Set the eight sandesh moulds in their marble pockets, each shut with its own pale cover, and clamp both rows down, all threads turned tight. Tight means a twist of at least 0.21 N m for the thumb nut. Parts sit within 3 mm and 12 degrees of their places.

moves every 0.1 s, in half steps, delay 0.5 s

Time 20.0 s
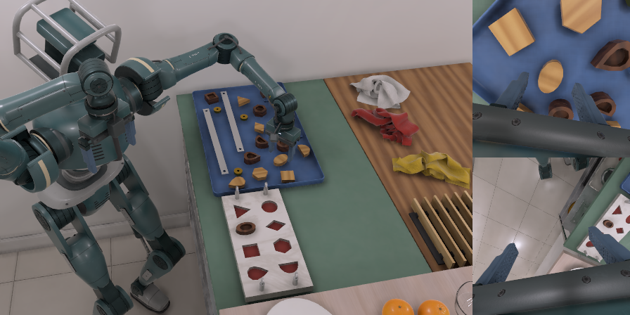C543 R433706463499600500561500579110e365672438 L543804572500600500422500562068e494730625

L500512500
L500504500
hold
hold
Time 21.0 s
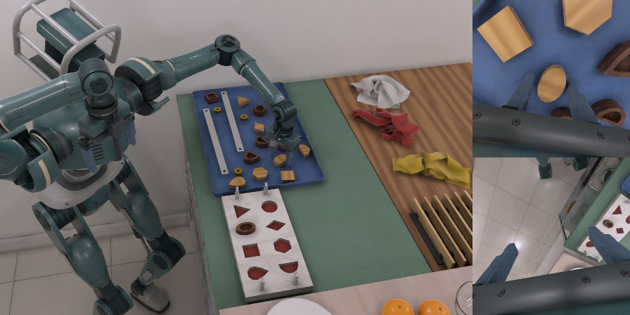C543 R433706463499600500561500579110e365672438 L543810571500600501423500564051e495731624

L499486498
L498462497
L493436483500504500500
L485414460500508500500
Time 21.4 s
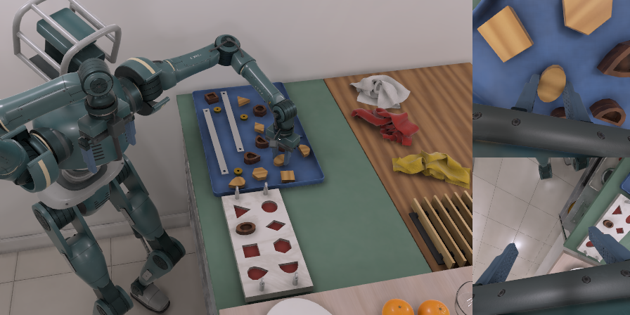C543 R433706463499600500561500579110e365672438 L543810571500600501423500564037e495731624

L474416433500514500500
L465434410500520500500
L458460393500524500500e536468439
L455480385500524500500e538466428
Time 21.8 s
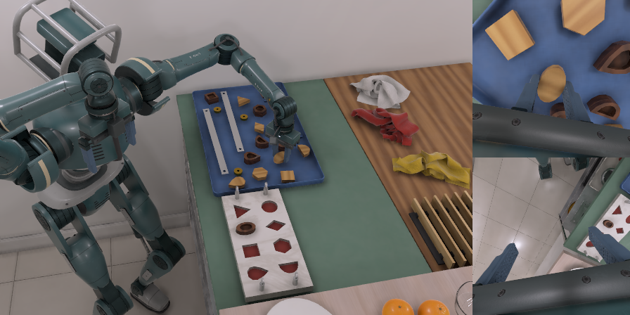C543 R433706463499600500561500579110e365672438 L542803570501600501424500564037e494730625

L454492383500522500500
L452498380498524501500
L454500383498524501500
L456500382498522501500e524482397
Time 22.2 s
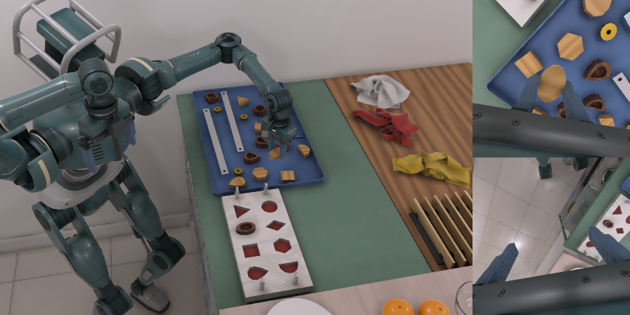C543 R433706463499600500561500579110e365672438 L534788549501600501435500576037e499725617

L454504383500522500500
L453510382499524498500
L457520391497522499500
L465534406498520501500
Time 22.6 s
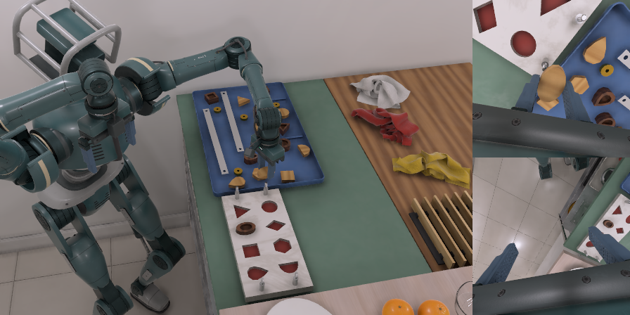C543 R433706463499600500561500579110e365672438 L526787526501600500447500585037e507720597

L474542430498516501500
L486544461
L495532486499502498500
L499514498
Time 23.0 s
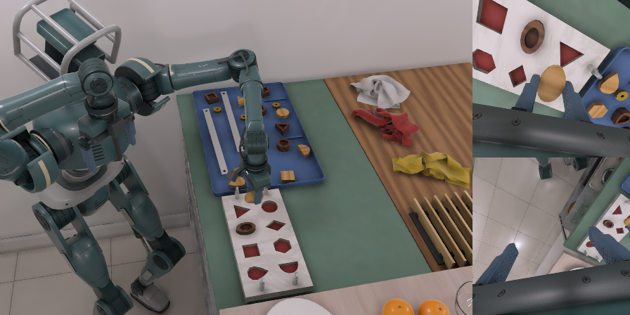C543 R433706463499600500561500579110e365672438 L515790499501600500464500593037e510719574

hold
hold
hold
L503504501
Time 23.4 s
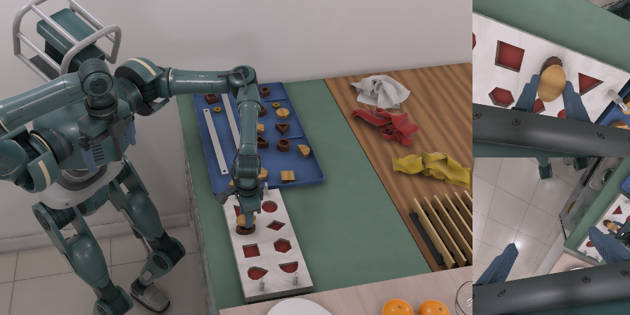C543 R433706463499600500561500579110e365672438 L512798491501600500469500595037e509724564

L503508501500502500500
L500510500
L500510500500500500500
L500510500
L500510500
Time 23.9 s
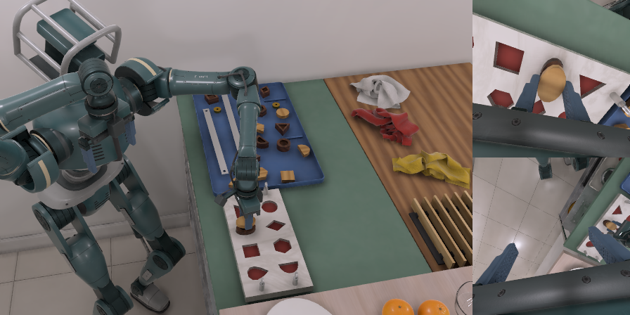C543 R433706463499600500561500579110e365672438 L512798491501600500469501595037e509724564

L500510500
L500510500
hold
L500502500
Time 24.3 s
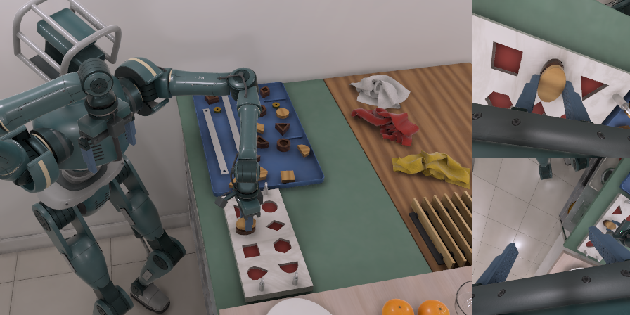C543 R433706463499600500561500579110e365672438 L512801491501600500470500595037e509725563

hold
hold
L500502500500500500526
hold
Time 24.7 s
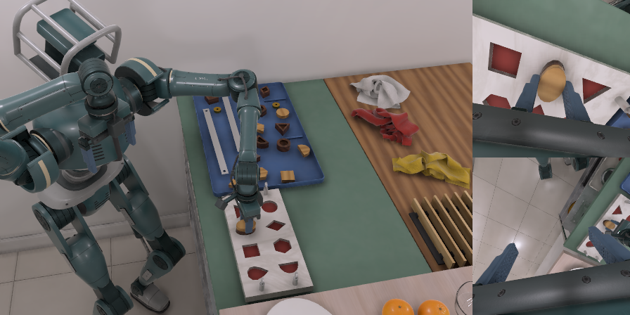C543 R433706463499600500561500579110e365672438 L512802491501600500469500595037e509726563

hold
hold
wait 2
L502486503
L503464512e500476514
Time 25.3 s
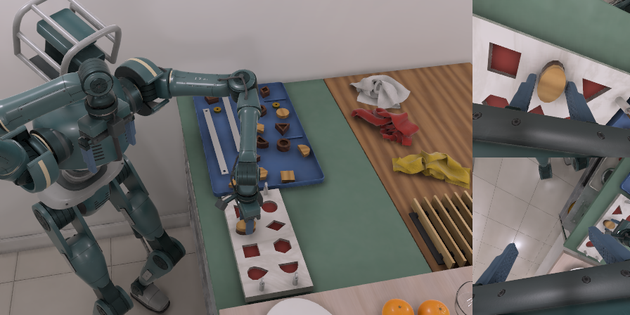C543 R433706463499600500561500579110e365672438 L512803491501600500469500595055e509726563

L513450537500498500500e502468542
L525448572500496500500e503470575
L536458602500494500500
L540474615500492500500
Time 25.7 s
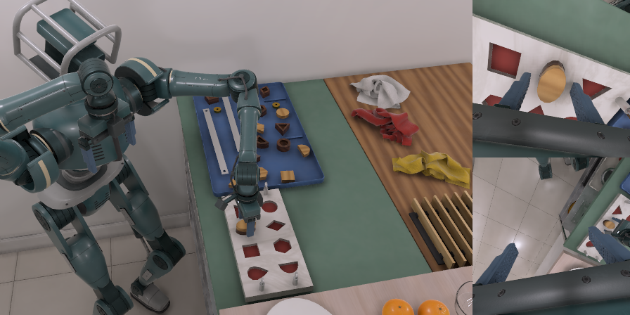C543 R433706463499600500561500579110e365672438 L513802492501600500470500595063e509726563

L542488619501490502500
L544496620501488502500
L542500622500488500500
L542502622501488502500
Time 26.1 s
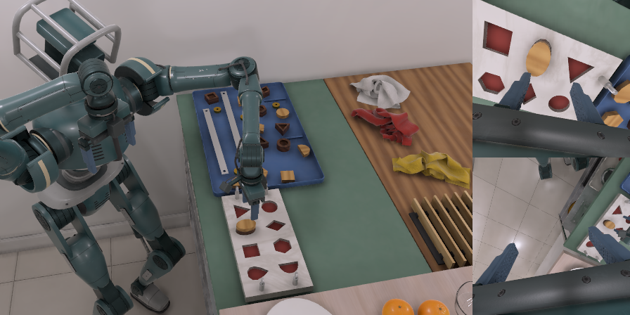C543 R433706463499600500561500579110e365672438 L517791506501600500467501594063e510720579

L542500619501488502500e462516589
L542500619502488499500e457514583
L542500622502490499500
L542502622501490502500
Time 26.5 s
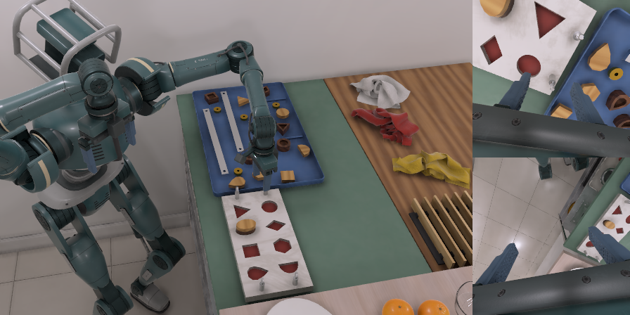C543 R433706463499600500561500579110e365672438 L527790535501600499458501591063e506723603

L544506620501488502500
L542514619500488500500
L537528608502488499500
L530546591502490499500
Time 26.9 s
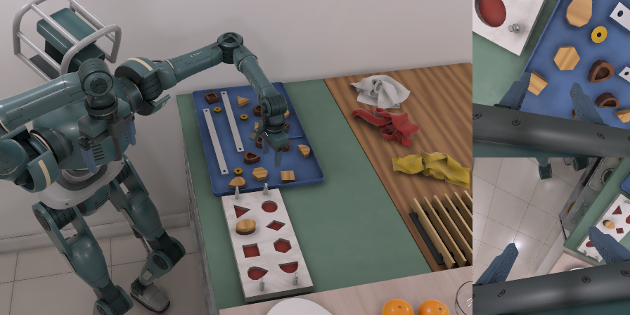C543 R433706463500600500561500579110e365672438 L535790558501600500452501588063e496727622

L523554562500494500500
L513550533500496500500
L505534511
L501514502
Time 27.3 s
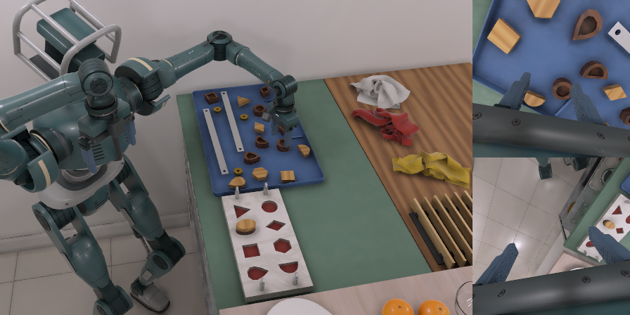C543 R433706463500600500561500579110e365672438 L544793583500600500444500583063e488732632

hold
L500500500
hold
L500508500502500499500
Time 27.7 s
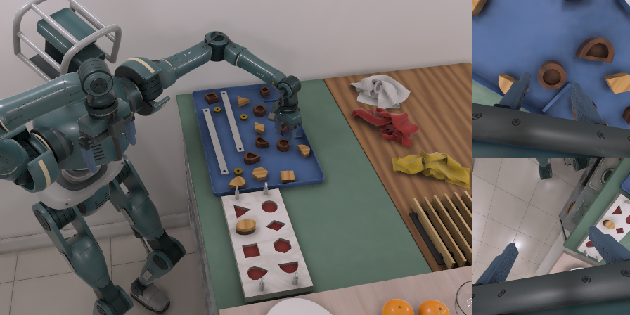C543 R433706463499600500561500579110e365672438 L547803592500600499442500581063e487733633

L497520499502498499500
L499528498502498499500
L499526498
L500518500
L500508500
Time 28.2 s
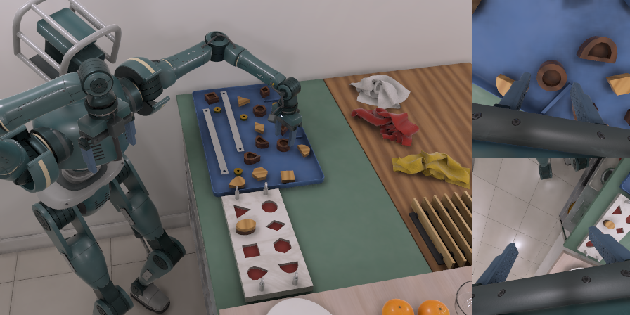C543 R433706463499600500561500579110e365672438 L547804592500600500442500581063e487733633

hold
hold
L500500500500500500476
hold
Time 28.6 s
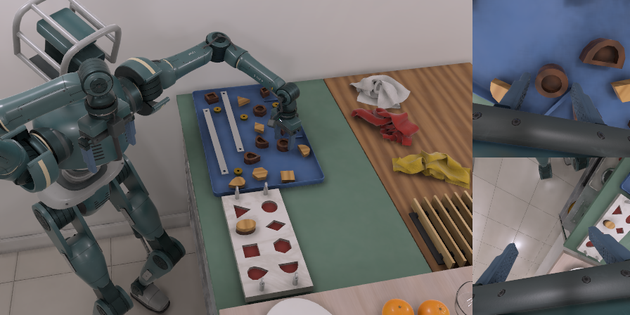C543 R433706463499600500561500579110e365672438 L547809592501600501441500581063e487734632

hold
hold
hold
hold
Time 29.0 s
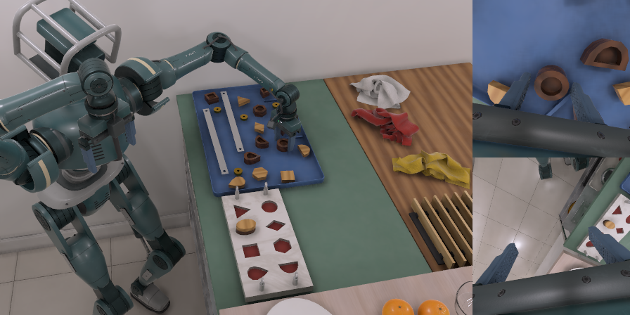C543 R433706463499600500561500579110e365672438 L547810592501600501441500581060e487734632

L500496500
L499474498
L499448491
L494420473500496500500
L488406450501494502500
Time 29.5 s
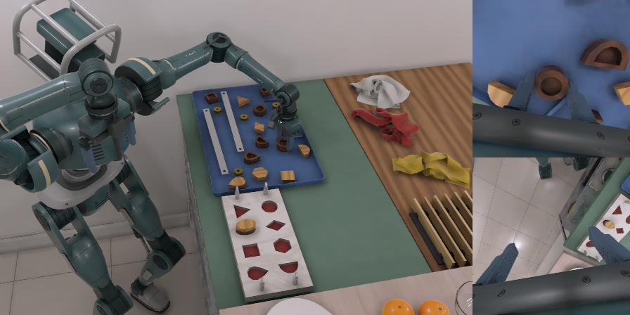C543 R433706463499600500561500579110e365672438 L547810592501600501441500581049e487734632

L483416422501490502500
L481438397500488500500e535470459
L477466385500486500500e543462446
L475482374500486500500e546466437
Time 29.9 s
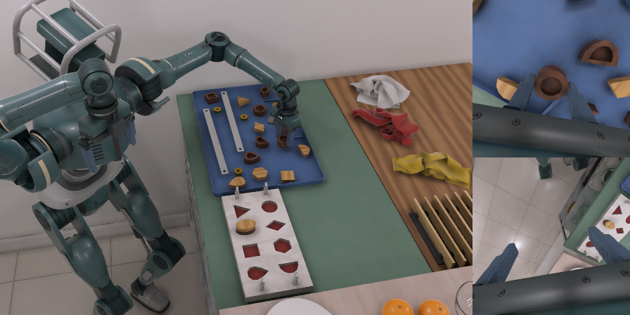C543 R433706463499600500561500579110e365672438 L546799589501600501440500580049e487733633

L475494374500486500500e547472427
L475498374498486501500
L475500374498486501500
L474502373497486499500
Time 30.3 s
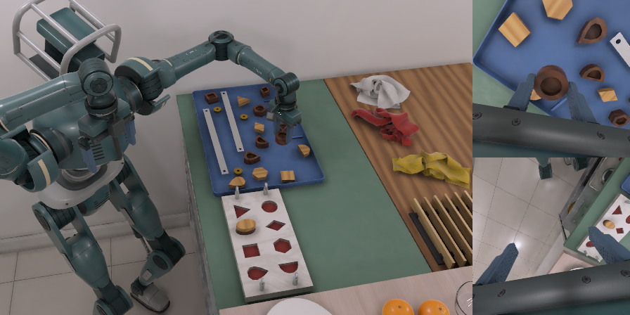C543 R433706463499600500561500579110e365672438 L542785569501600501433500574049e494727625

L475508374499486498500
L477518385500486500500e524492401
L482548413498486501500e518508420
L491574451497488499500e511522452
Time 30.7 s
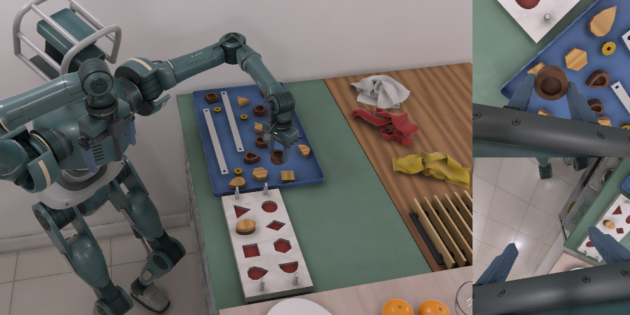C543 R433706463499600500561500579110e365672438 L536785538500600501425500566049e504722608

L498572479
L500552493499498498500
L500524500
L500508500
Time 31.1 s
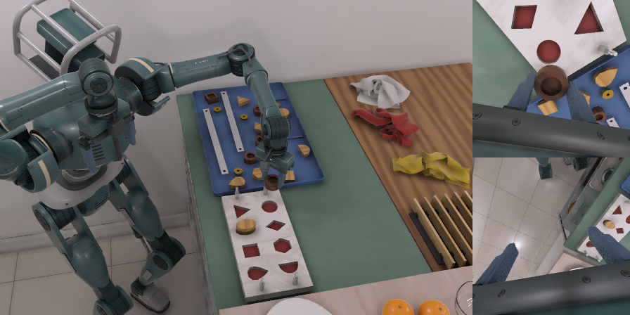C543 R433706463500600500561500579110e365672438 L532790518500600501419499559049e509721587

L501500502
hold
hold
hold
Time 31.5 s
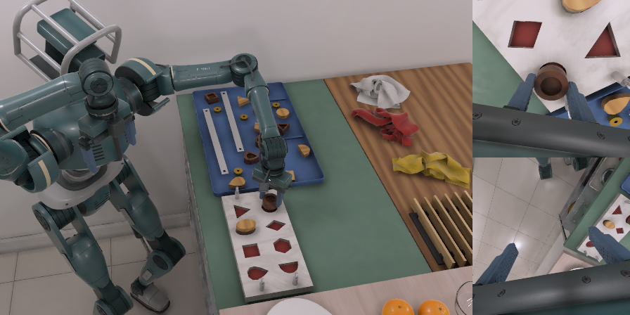C543 R433706463499600500561500579110e365672438 L531801515501600500417500556049e510725583

L498502501500498500500
L498506501
L498508501
L498508501
L500508500
L500510500
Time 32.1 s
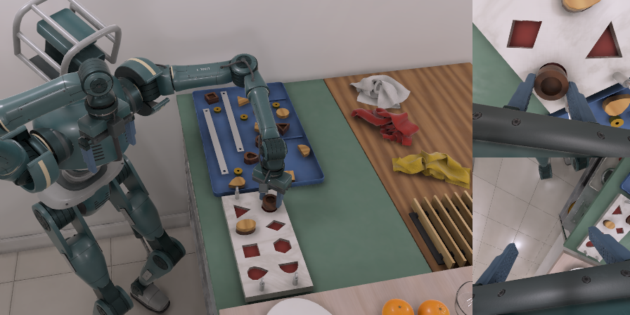C543 R433706463499600500561500579110e365672438 L532801515501600500417501556049e510725583

L500510500
L500510500
L500508500
L500508500
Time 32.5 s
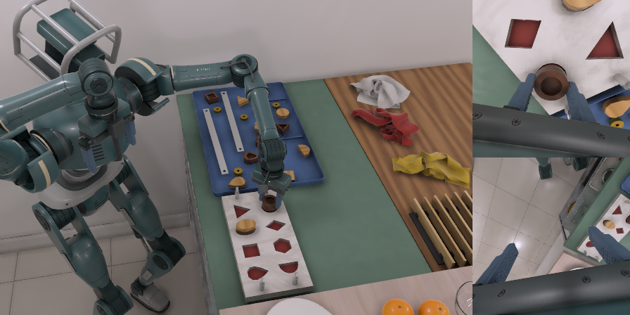C543 R433706463499600500561500579110e365672438 L531803515501600500417501555049e510726583

L500506500
hold
hold
L500500500500500500514
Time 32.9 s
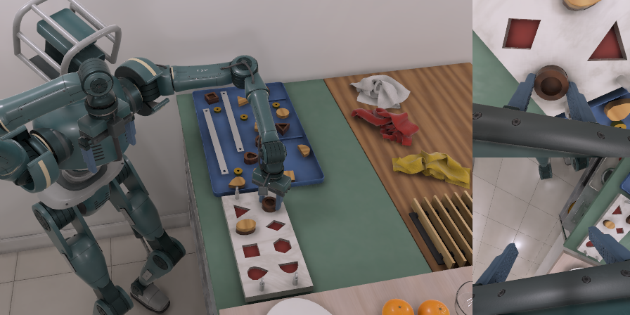C543 R433706463499600500561500579110e365672438 L531805515501600500417500555049e510727583

hold
hold
hold
L500496500
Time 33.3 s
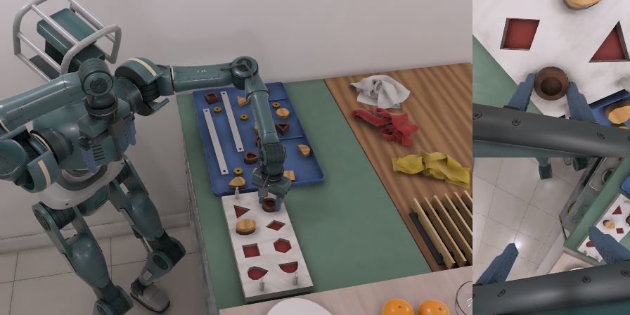C543 R433706463499600500561500579110e365672438 L531806515501600500417500555049e510727583

L501474502
L502448506
L501422523500498500500
L504414545
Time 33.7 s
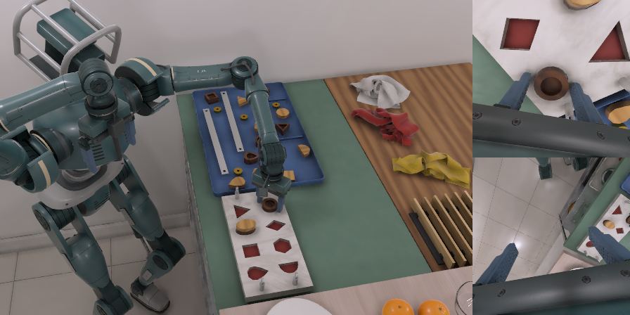C543 R433706463499600500561500579110e365672438 L531806515501600500417500555063e510727583

L512440581500496500500e481476578
L515478611501496502500
L516498627501494502500
L518500628
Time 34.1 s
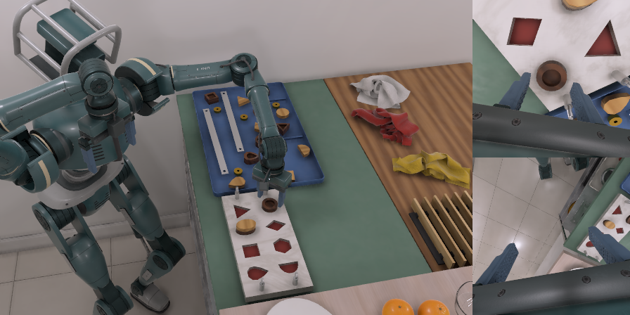C543 R433706463499600500561500579110e365672438 L531796517501600500416501555063e510723587

L516500627500496500500
L516502627500494500500
L517500624501494502500
L518500626501494502500
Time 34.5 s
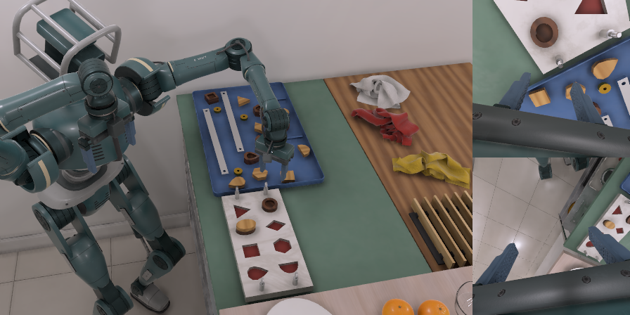C543 R433706463499600500561500579110e365672438 L534788539501600500415500552063e504722606

L518500626500494500500
L518500626
L518500626500496500500
L517502624501494502500
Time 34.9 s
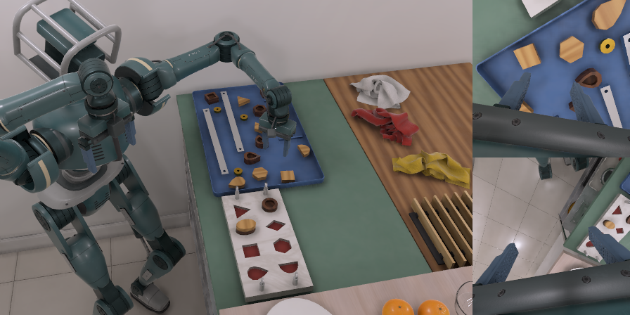C543 R433706463499600500561500579110e365672438 L538788566500600500413500549063e493729626

L518502626503494501500e461524524
L517504624502494499500e466526521
L516512622500494500500
L516524620
